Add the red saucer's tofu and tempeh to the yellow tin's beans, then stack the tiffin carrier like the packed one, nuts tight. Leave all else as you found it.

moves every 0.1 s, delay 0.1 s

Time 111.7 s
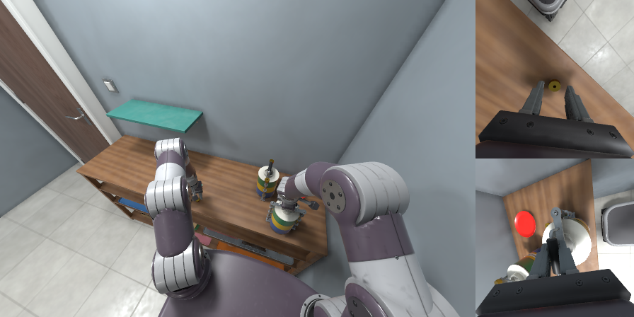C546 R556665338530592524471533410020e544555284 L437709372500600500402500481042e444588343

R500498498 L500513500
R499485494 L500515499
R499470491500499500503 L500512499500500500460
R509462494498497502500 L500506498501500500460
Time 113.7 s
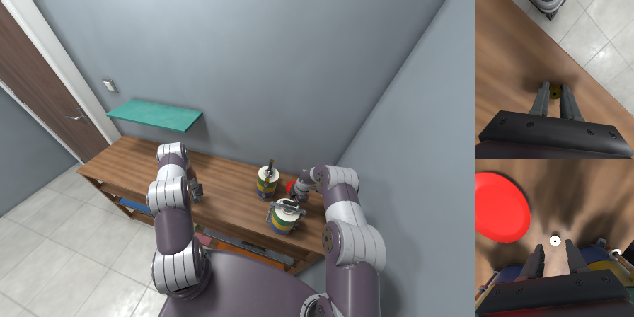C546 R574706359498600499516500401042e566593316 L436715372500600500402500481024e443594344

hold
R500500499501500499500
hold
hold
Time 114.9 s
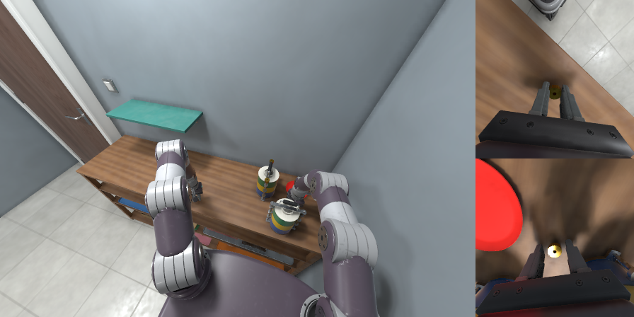C546 R573716359500600500518500402042e565602318 L436712372500600500402500481024e443590343

R500499499500500500460
R500499499500500500462
hold
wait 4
R504484499500498500500 L514491495500505501500
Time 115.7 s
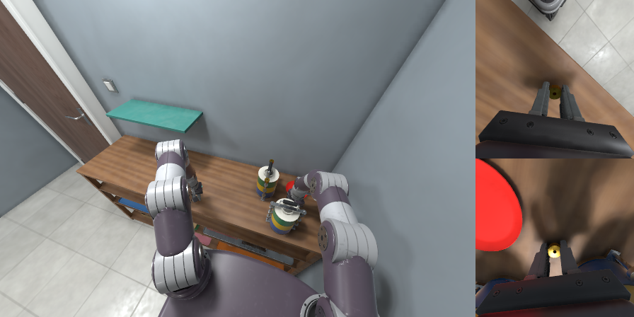C546 R573716359500600500519500402024e565602318 L436712372500600500402500481024e443590343

R508468498499497499500 L529483491500511501500
R513455495498494499500 L541476487500515500500
R515451490496492499500 L546474485500516499500
R512448486496491500500 L548473484500517499500
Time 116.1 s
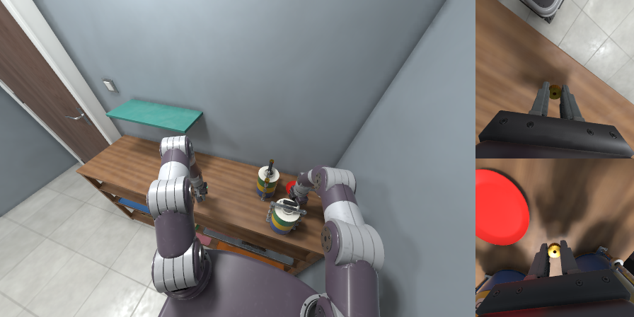C546 R576705359501600499523499403024e566593316 L446706369499600500400499494024e451584342

R506447482497492500500 L548473485499517500500
R501448478498494500500 L548473485499518500500
R497449475499494501500 L548473485499517499500
R494451472500494501500 L549472484500517499500
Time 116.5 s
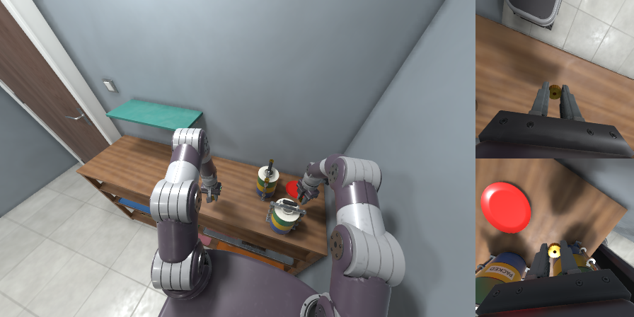C546 R579684352502600496533496406024e566575308 L465695364499600500402499518024e464573336

R492453469500495501500 L549472485500517499500
R490457466501495501500 L548472485499517499500
R488461465502495501500 L548472485499517499500
R486471469502495501500 L548472485499517499500
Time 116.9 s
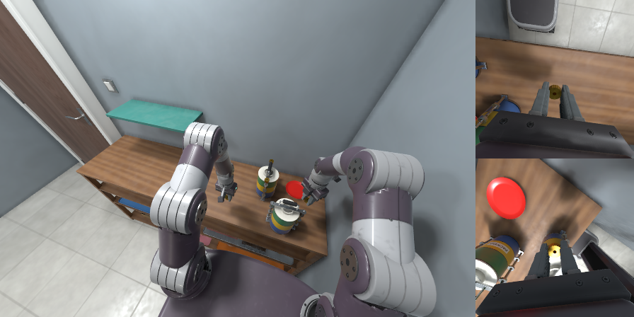C546 R576665341501600498541498409024e563557295 L485684358499600500409499542024e477564328

R487482476501496501500 L548472485500517499500
R491492486 L548472486500517499500
L548472486499517499500
L548472486499517499500
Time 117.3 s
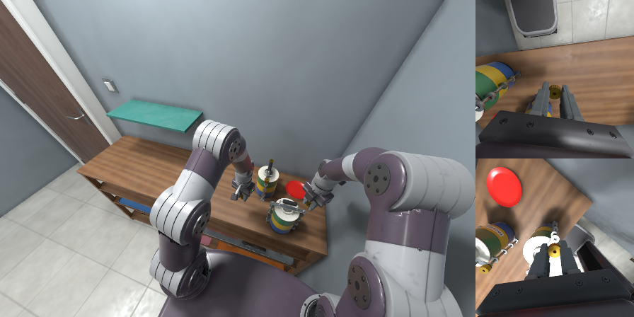C545 R571656332500600500545500411024e559549284 L505673352499600501422499562024e486557318

L548472485499517499500
L548473485500518499500
L547474485500517499500
L540481487500515500500
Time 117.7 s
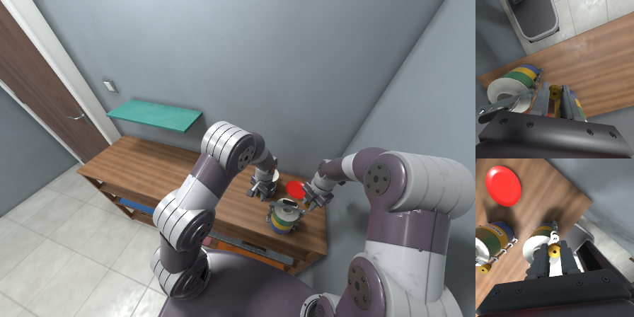C546 R571657331500600500545500411024e559549284 L524662346500600500439500579024e492554310

L530488490499513500500
L517494495499508499500
hold
hold
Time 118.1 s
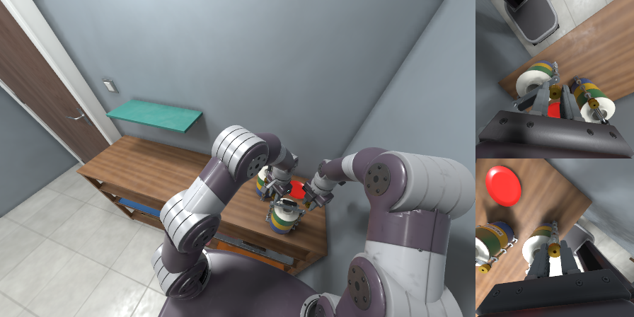C546 R570657331500600500545500411024e559549284 L537656342500600500454500589024e497554307

hold
hold
hold
L499500499
R498499499
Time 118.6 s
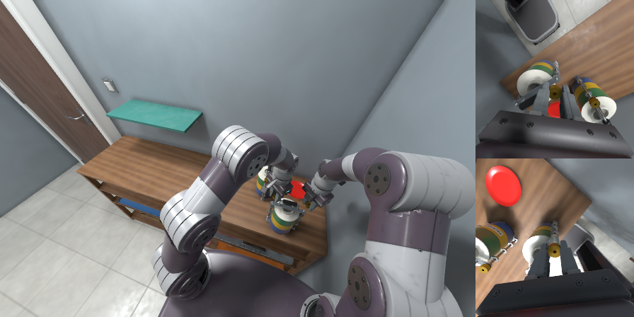C546 R571657331500600500545500411024e559549284 L537656342500600500455500589024e497554307

R498499499
hold
hold
R499510499 L497509500
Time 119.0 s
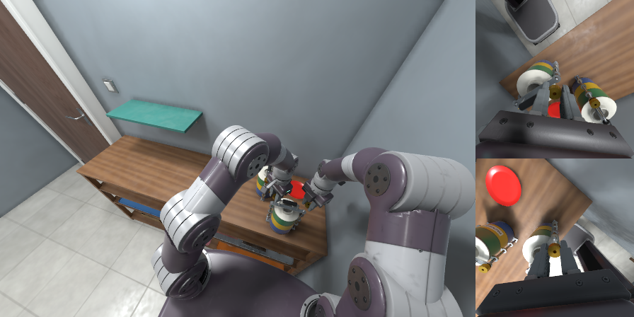C546 R570657331500600500545500411024e559549284 L537656342500600500455500589024e497554307

R499520499 L495518501500501500500
R499522500 L496521502
R499518501 L498517501
R499512500 L499512499
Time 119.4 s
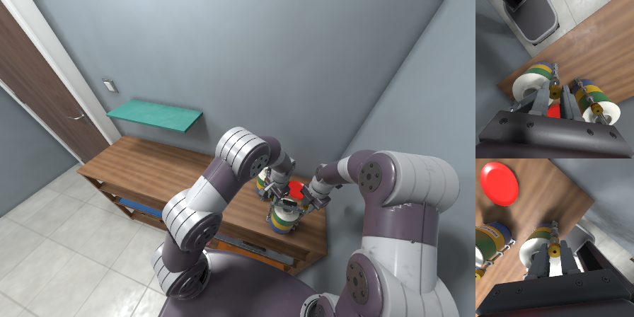C546 R570663331500600499545500411024e560552288 L536662343500600499455501589024e499557309

R499507498 L499507498
R499503498 L499503498
L499501499
hold
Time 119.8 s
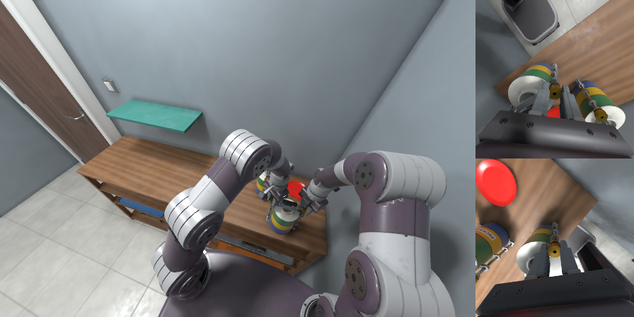C546 R570667331500600500545500411024e560554290 L536666343500600500455500589024e500559310

hold
R499500499 L499500499
R499502499500503500500 L499501499500503500500
R499501499500522500500 L499501499500522500500
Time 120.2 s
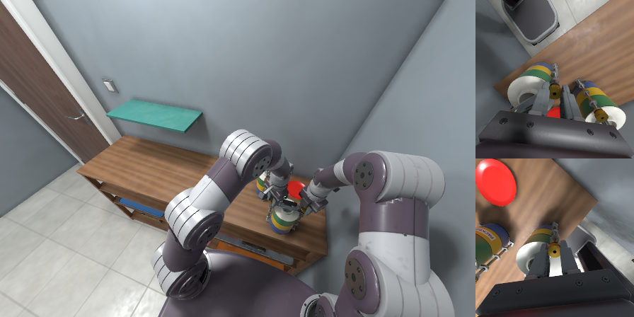C546 R570668331500600500545500411024e560554290 L536667343500600500456501590024e500559310

R499501499500542501500 L499500499500542500500
R499501499500552501500 L499500499501552500500
R499501499500555500500 L499499499501554500500
R499501499500555500500 L499499499500555500500
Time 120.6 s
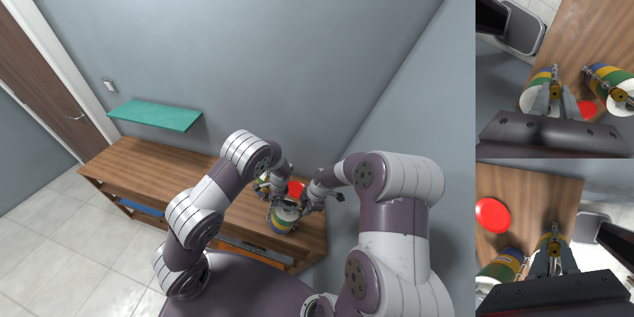C546 R570668331500600500489500401024e561554290 L536667343500600500512500599024e500559310

R499501499500553501500 L499499499500552500500
R499501499501541501500 L499499499501540500500
R500501499500528500500 L499499498501527500500
R500501500500520500500 L499499498500520500500
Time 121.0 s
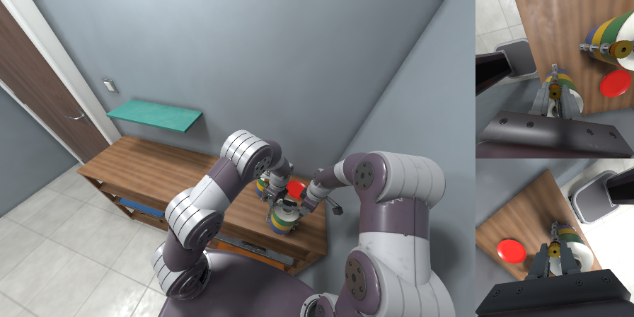C546 R570668331500600500431500428023e560554290 L536667343500600499570500571024e500559311

R500501499500519500500 L499499498500518500500
R500501500500519500500 L499499499500518500500
R500501500500514500510 L499499499500513500510
R500501500501489499507 L499499499500489500506
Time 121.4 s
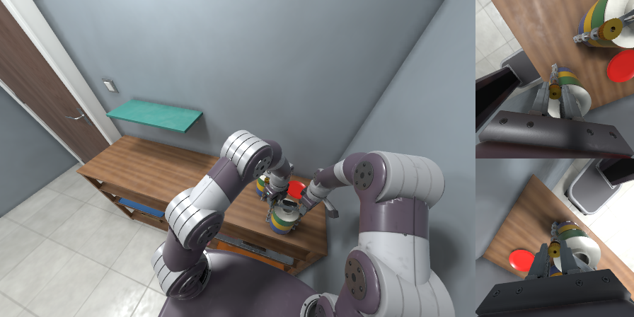C546 R570668331500600500414500448023e561554290 L536667343500600499586500551024e501559311

R500501499501463499500 L499499499500462500500
R499499499500449499500 L499499499500448500500
R499498499500445500500 L499499499500445500500
R499499500500445500500 L500499499500445500500
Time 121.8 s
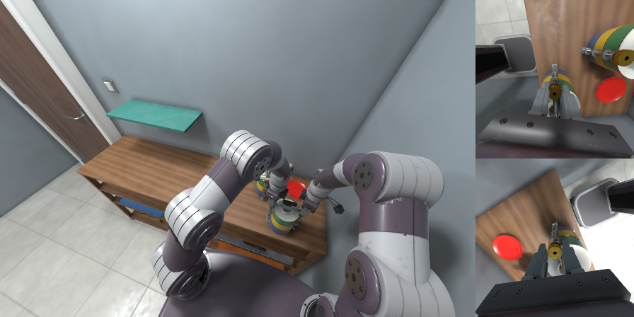C546 R570668331500600500451500413030e560555290 L536667343500600500549500587024e500559310

R499499499500446499500 L500499500500445500500
R499499499500445499500 L499499500500446500500
R499499499500452499485 L499499499500453500485
R499499499500489500500 L499499499500489499500
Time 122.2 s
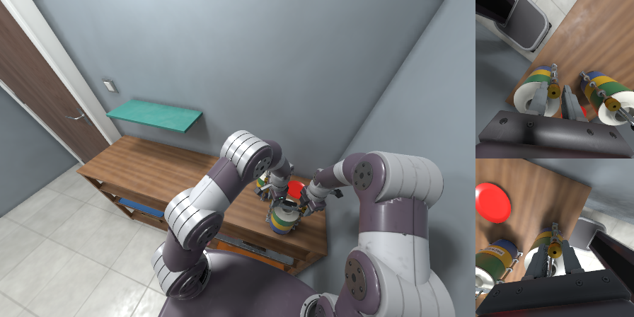C546 R570668331500600500527500404030e560555290 L536667343500600500474500597024e500559310

R499499499500529500500 L500499499500528499500
R499499499501551501500 L500499499500550500500
R499499499501555501500e500500498 L500499499500555500500e503498503
R499499500500555501500 L500499499500556500500
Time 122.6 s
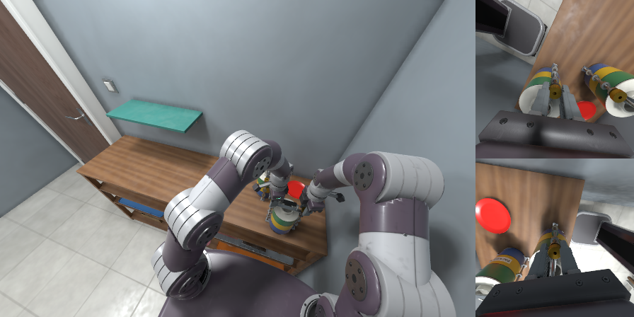C546 R570668331500600500489500401024e560555290 L536667343500600500512500599024e500559310

R499500500500555500500 L500499498500556500500
R499499500500555500500 L500499498500556500500
R499499500500548501510 L499499499500548500510
R499499501501512500506 L499499499500511500506
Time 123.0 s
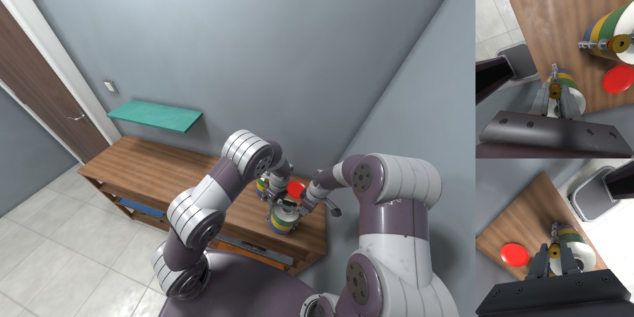C546 R570669331500600500422500437024e560555290 L536668343500600499578500562024e501559311

R499499501501472500500 L499499499500472500500
R499500499500450500500 L500500499500450500500
R500500499500445499500 L500500499500445500500
R500499499500445499500 L499499499500445500500
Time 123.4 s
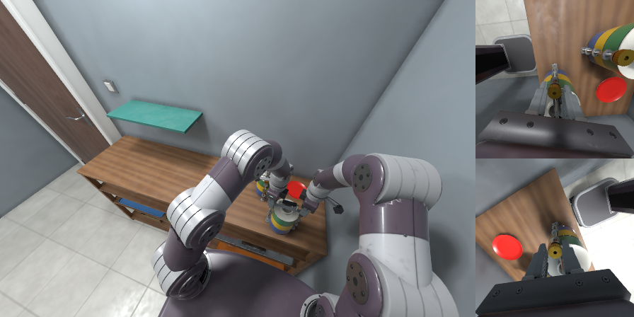C546 R570669331499600500451500413030e560556290 L536668343500600499549500587030e501559311

R499499499500445499500 L499499499500446500500
R499499499500445500500 L499499499500446500500
R499499499500453500485 L499499499500452500485
R499499499500489500500 L499499499500488500500
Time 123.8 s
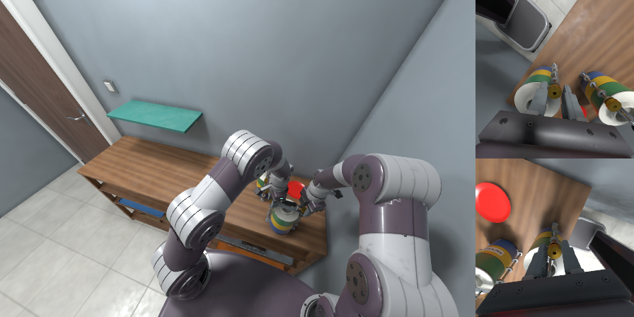C546 R570669331499600500527500404030e560556290 L536668343500600500475500597030e501560311

R499499499500529500500 L499499499500529500500
R499499499500550500500 L499499499500551500500
R499499499501555500500 L499499499500555500500
R499499500501555500500 L499499499500555500500
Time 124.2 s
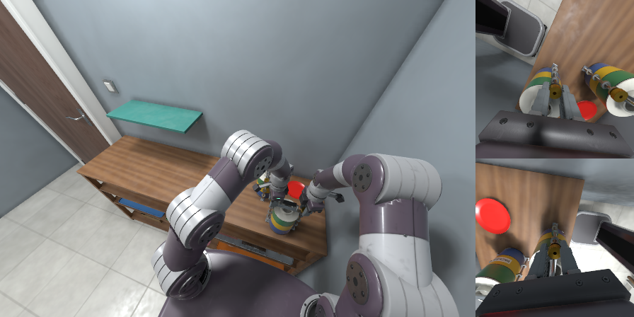C546 R570669331500600500489500401024e560556290 L536668343500600500513500599024e501559311

R499499500500555501500 L499499499500554500500
R499499500500555501500 L499499499500554500500
R499499501500548500510 L499499499500548500510
R499499501500511500506 L499499499500511500506
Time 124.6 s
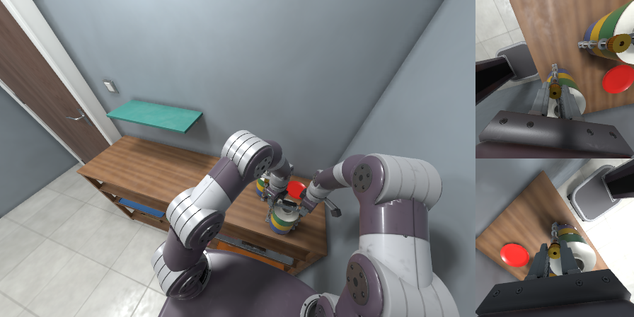C546 R570669331500600500422500438025e560556290 L536668343500600499578500562026e501560311

R499499500500471500500 L499499499500471500500
R500499499500449500500 L499499499500450500500
R500499499500445500500 L499499499500446500500
R499499499501445500500 L500499499500445500500
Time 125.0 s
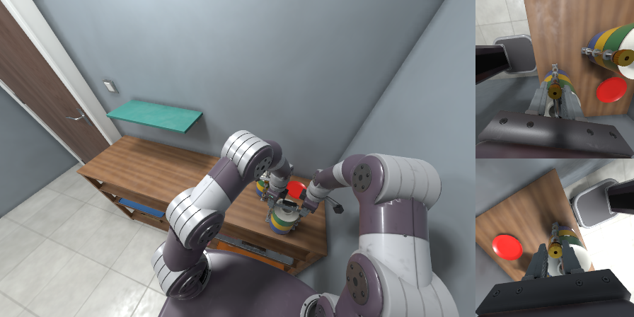C546 R570669331500600500452500412030e560556290 L536668343500600499550501587030e501560311

R499499499501446499500 L500499499500445500500
R499499499500446499500 L499500499500445500500
R499499499500452499485 L499499500500453499485
R499499499500488500500 L499499500500489499500
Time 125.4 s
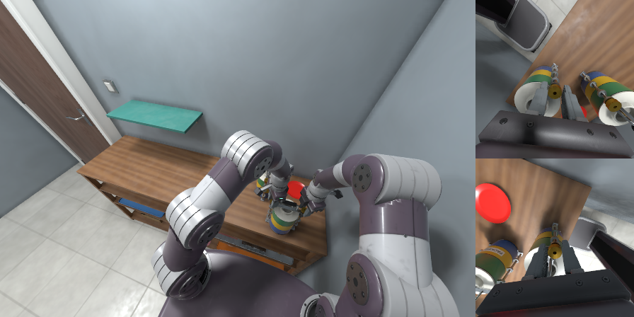C546 R570669331500600500526500404030e560556290 L536668343500600500474500597030e501560311

R499499499500529500500 L499499499500528500500
R499499499500551500500 L499499499500550500500
R499499499500555500500 L499499499501555500500
R499499500500554501500 L499499499501555500500
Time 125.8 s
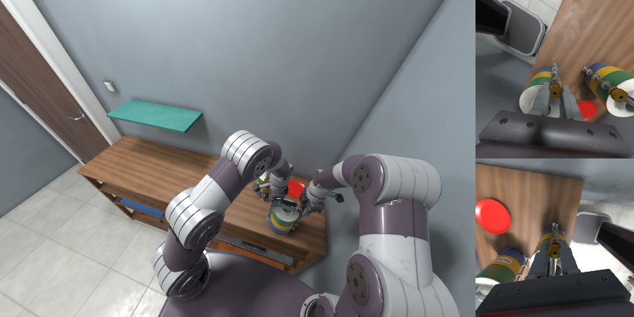C546 R570669331500600500488500401023e560556290 L536668343500600499512501599024e500560311

R499499500501552501500 L499499499500552500500
R499499500501540500500 L499499499500540500500
R499499500500527500500 L499499499500527500500
R499499500500520500500 L499499499500520500500
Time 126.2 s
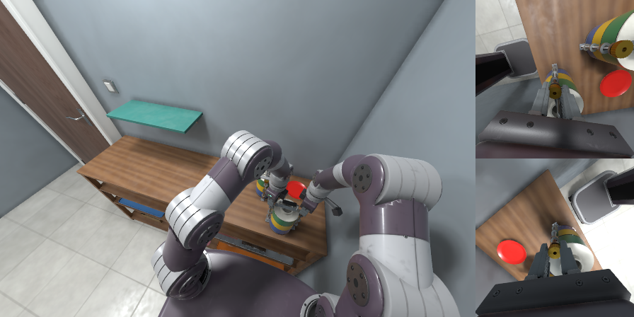C546 R570669331500600500431500428023e560556290 L536668343500600499570500571024e501560311

R500499501500518500500 L499499499500518500500
R500499501501518500500 L499499499501518500500
R500499501501513500510 L499499499501513500510
R499499500500489500507 L499499499500489500506
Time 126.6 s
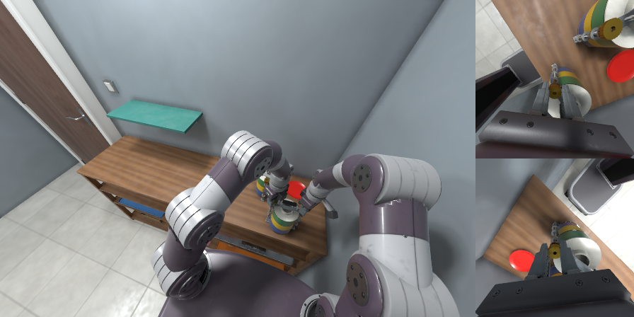C546 R570669331500600500414500448023e560556290 L536668343500600500586500551026e501560311

R499500499500463500500 L499499499500462500500
R499500499500448500500 L499499499500448500500
R499499499500445499500 L499499499500446500500
R499499499501445499500 L499499499500445500500
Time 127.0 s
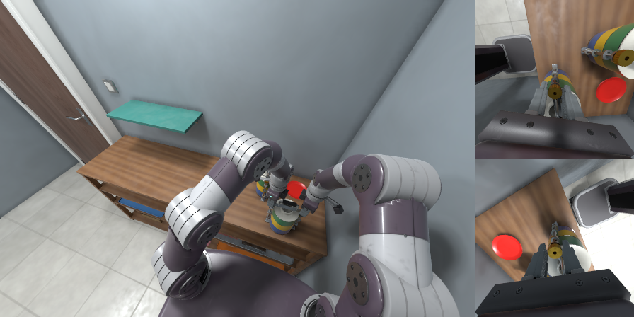C546 R570669331499600500452500413030e560556290 L536668343500600500550500587030e501560310

R499499499501446499500 L499499500500445500500
R500499499500446499500 L500499500500446499500
R499499499500453499485 L500500499500453499485
R499499499500489500500 L499500499500489500500
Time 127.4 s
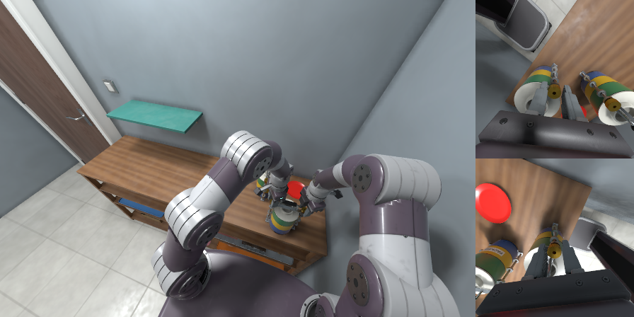C546 R570669331500600500527500404028e560556290 L536668343500600500475500597030e500560310

R499499498500528501500 L499499499500528500500
R499499499500550501500 L499499499500550500500
R499499499500555501500 L499499499500555500500
R499499499500555500500 L499499499500555500500
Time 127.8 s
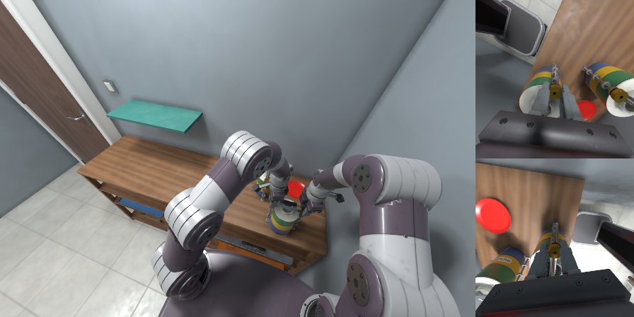C546 R570669331500600500488500401024e560556290 L536668343500600500512500599024e500560310

R499499499500552500500 L499499499501552500500
R499499500500540501500 L499499499501540500500
R499499500500527501500 L499499499500527500500
R499499500500520500500 L499499498500520500500
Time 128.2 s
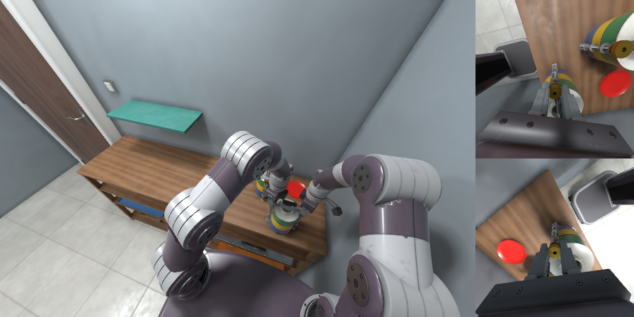C546 R570669331500600500431500428024e560556290 L536668343500600500570500572024e500560311

R500499500500518500500 L499499498500518500500
R500499500501518500500 L499499498500518500500
R500499500501517500500 L499499499500517500500
R500499500500511500500 L499499499500511500500
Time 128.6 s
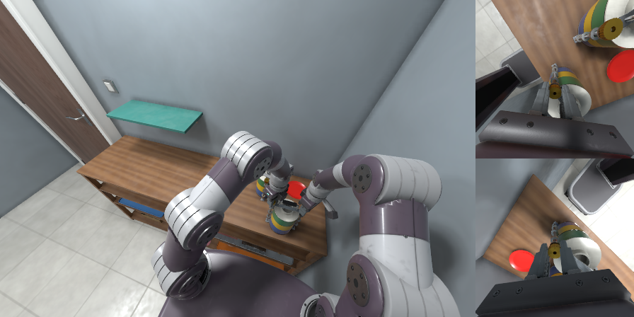C546 R570669331500600500414500449024e560556290 L536668343500600499586500550024e501560310

hold
hold
R499499499500500500500
hold
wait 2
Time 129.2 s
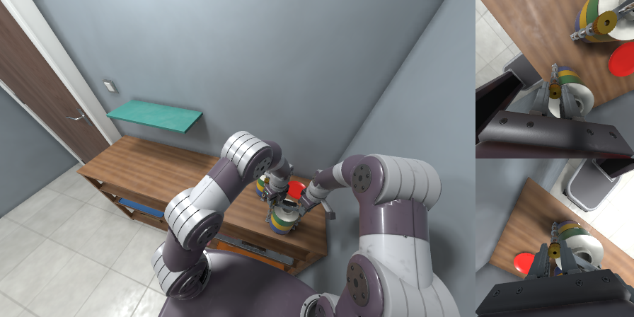C546 R570669331500600500411500455024e560556290 L536668343500600499589500545024e500560311

R500499500500478500510 L499499499500478500510
R500499500501456500506 L499499499500456500506
R499499500501445499500 L499499499500446500500
R499500499500445499500 L499499499500446500500
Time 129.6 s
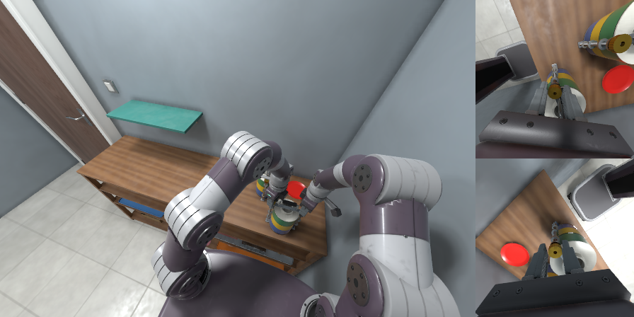C546 R570669331499600501435500424030e560556290 L536668343500600500565500576030e500560310

R499499499500445499500 L499499499500445500500
R499499499500446499500 L499499500500445500500
R499499499500446499500 L500499500500446500500
R499499499500452500485 L499499499500453500485
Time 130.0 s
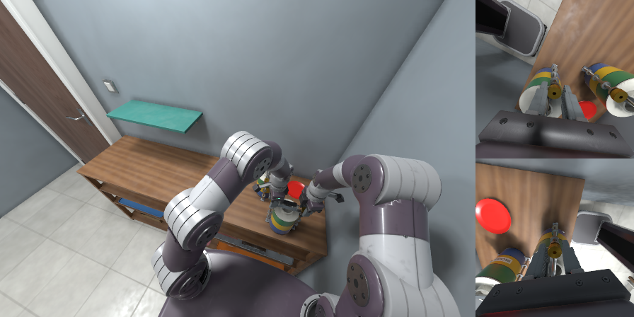C546 R570669331500600500508500400030e560556290 L536668343500600500493500600030e500560310

R500499499500488500500 L499499499500489500500
R500499499500529500500 L499499499500529500500
R500499499500551500500 L499499499500550500500
R500499499500555500500 L499499499500555500500
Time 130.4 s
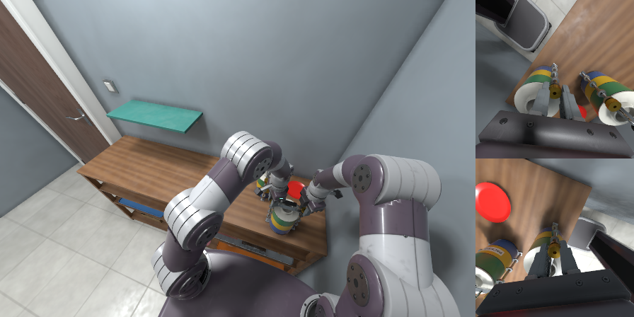C546 R570669331500600500508500400023e560556290 L536668343500600500493500600024e501560310

R500499499500555500500 L499499499500555500500
R500499500500555500500 L499499499500554500500
R500499500500555501500 L499499499500554500500
R500499500501548501510 L499499499500548500510
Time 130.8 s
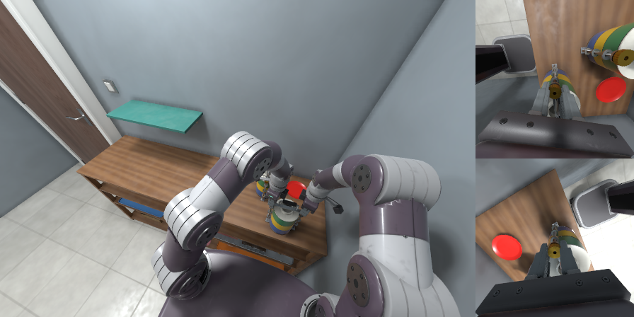C546 R570669331500600500436500423023e560556290 L536668343500600500565500576024e501560310

R500499500501512500507 L499499499500512500507
R500499499500472499500 L499499499500471500500
R499499499500451499500 L499499499500449500500
R499499499500446500500 L499499499500445500500
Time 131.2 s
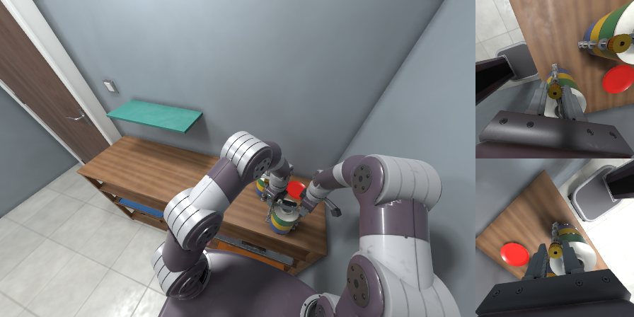C546 R570669331500600500435500424030e560556290 L536668343500600499566500575031e500560310

R499499499500445500500 L500499499500445500500
R499499499500445499500 L500499499500445500500
R499500499500445499500 L500499499500446500500
R499499500500452499485 L499499499500453499485
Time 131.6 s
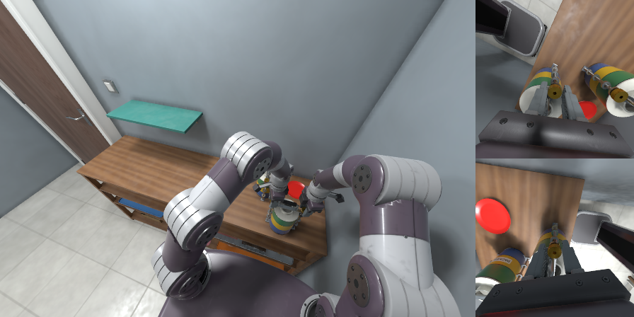C546 R570669331500600500508500400030e560556290 L536668343500600500493500600031e500560310

R499499500500489500500 L499499499500489499500
R499499499500529500500 L499500499500528500500
R499499499501550500500 L499500499500550501500
R499499499501555500500 L499500499500555500500
